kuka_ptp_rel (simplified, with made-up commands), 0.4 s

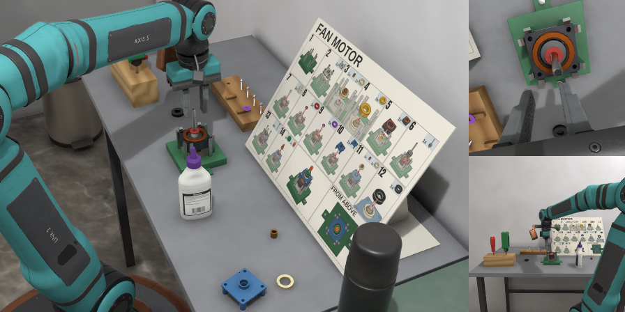R joints -17 -20 124 0 77 -57, 425 109 107, 0 0 -100, -96 27 0, 30. Camera -248 -828 889, 50 60 -62, 77 -64 0

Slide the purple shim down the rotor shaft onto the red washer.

PTP_REL {A1 0.47, A2 8.96, A3 -6.34, A4 -0.01, A5 -2.65, A6 -0.46}
